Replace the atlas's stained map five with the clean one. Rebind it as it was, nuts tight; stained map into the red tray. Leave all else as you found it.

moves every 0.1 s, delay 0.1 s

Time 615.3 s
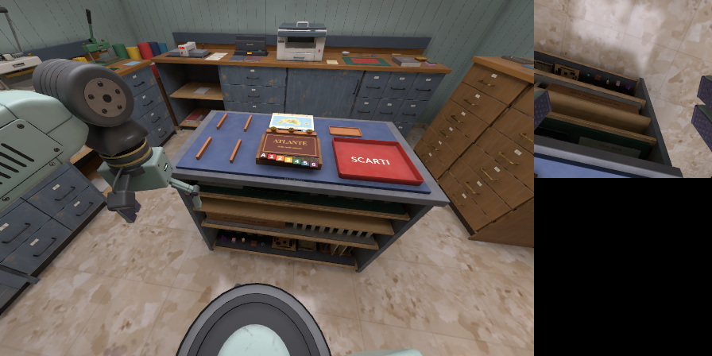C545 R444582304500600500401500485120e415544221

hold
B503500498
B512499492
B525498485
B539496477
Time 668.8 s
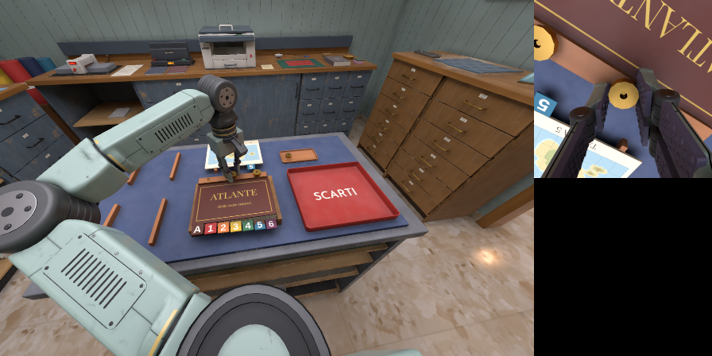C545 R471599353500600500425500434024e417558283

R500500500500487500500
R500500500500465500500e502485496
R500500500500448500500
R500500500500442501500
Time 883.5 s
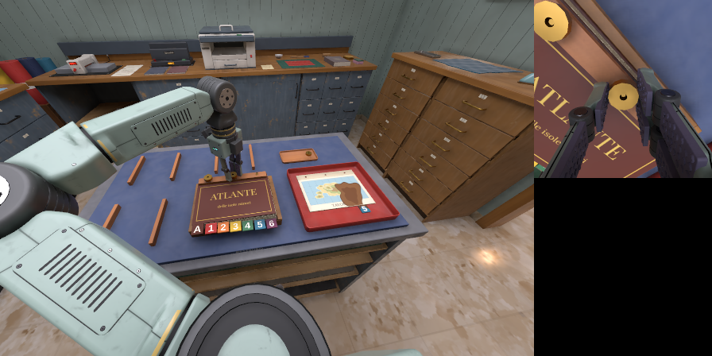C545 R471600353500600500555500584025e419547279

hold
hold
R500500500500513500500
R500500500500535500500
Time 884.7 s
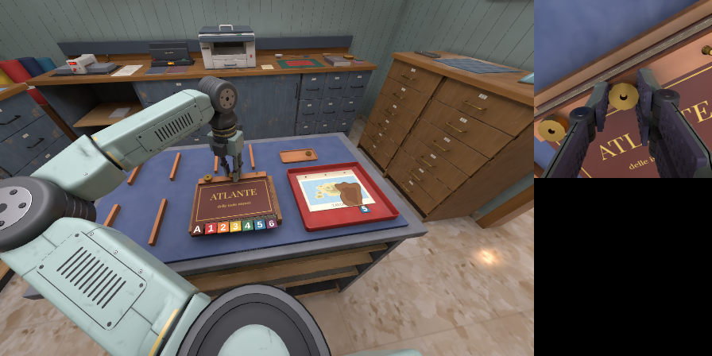C545 R471600353500600500590500456024e417556282

R500500500500560500500
R500500501500559500500e501499501
R500500501500560500500e500500500
R500500501500559500500
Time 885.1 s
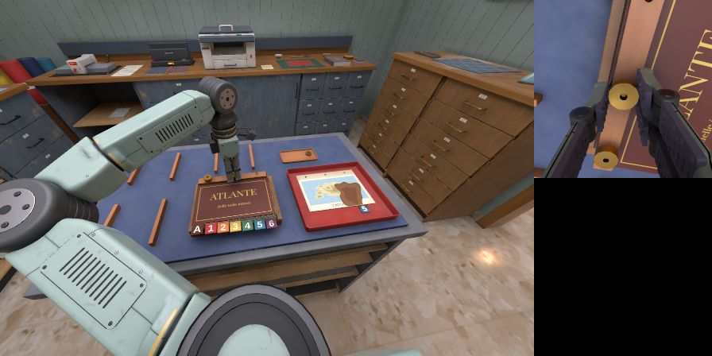C545 R471600353500600500527500404024e417556282

R500500501500559500500e501497500
R500500501500559500500
R500500500500559500500e501495499
R500500500500560500500e501498500
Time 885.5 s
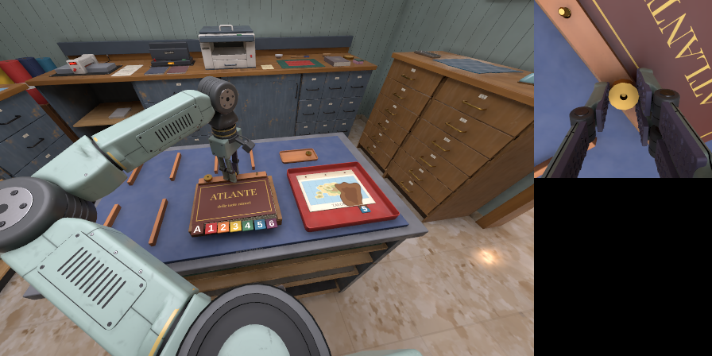C545 R471600353500600500448500414024e417556282

R500500500500560500500
R500500500500560500500e501497500
R500500500500559500500
R500500500500560500500
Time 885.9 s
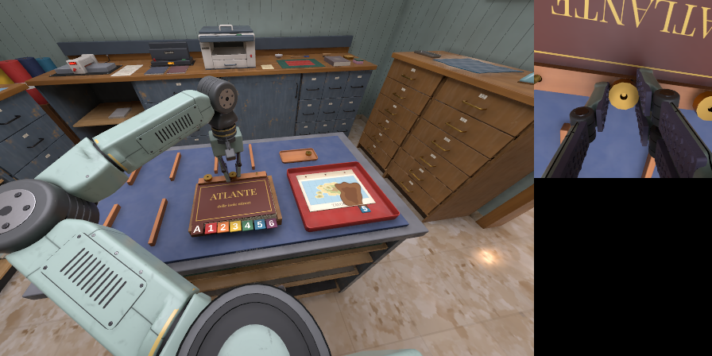C545 R471600353500600500402500481024e417556282

R500500500500549500500
R500499501500527500500
hold
hold
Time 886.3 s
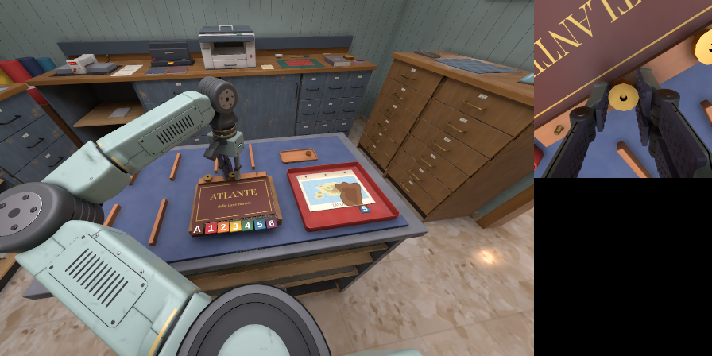C545 R471601353500600499409500542024e417560283

hold
R501499501501500500510
R501499501501500500509
hold
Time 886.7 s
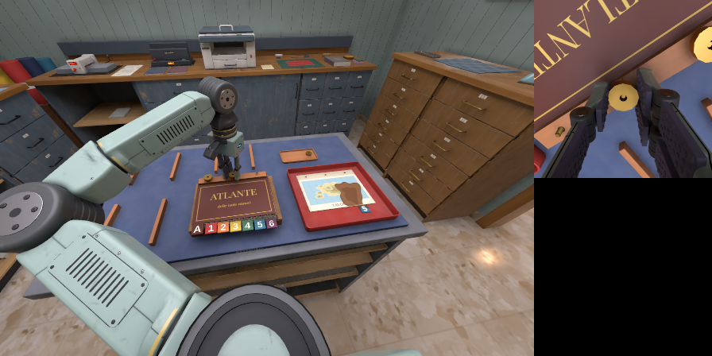C545 R471601353500600500410500543026e417560283

hold
hold
hold
R500500500500490500500
R500500500500473500500e501489496
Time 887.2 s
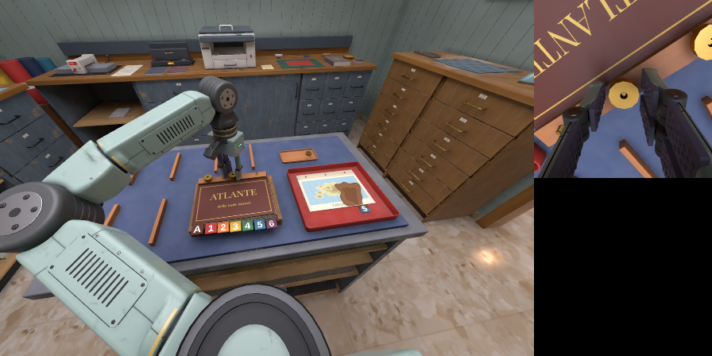C545 R471600353500600500410500543033e417559283

R500500501500459500500
R500500500500454500500
R500500500500454500500
R500500500500454500500
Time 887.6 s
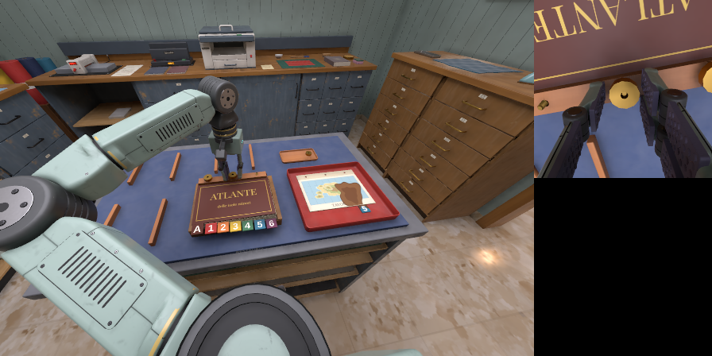C545 R471600353500600500400500497033e418555282

R500500501500464500482
R500500500500482500500
R500500500
hold
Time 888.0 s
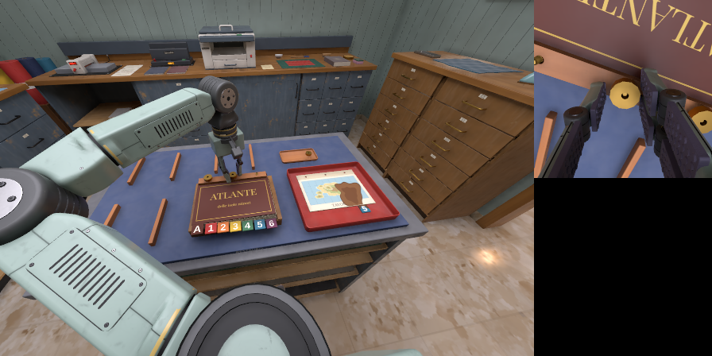C545 R471600353500600500413500450029e418551281

R500500501500500500500
hold
hold
hold
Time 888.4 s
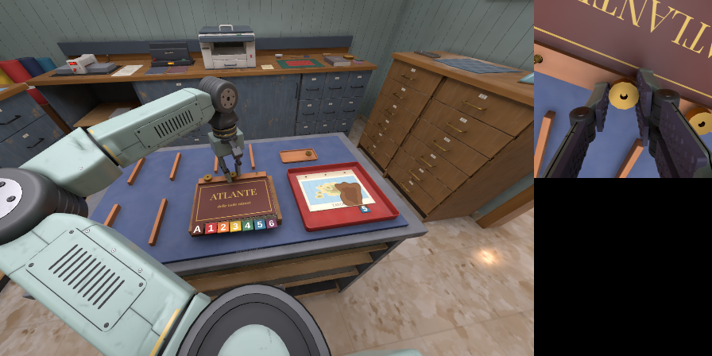C545 R471600353500600500414500449024e418551281

R500500500501510500500
R500500500500527500500
R500500500500541499500
R500499501500547499500
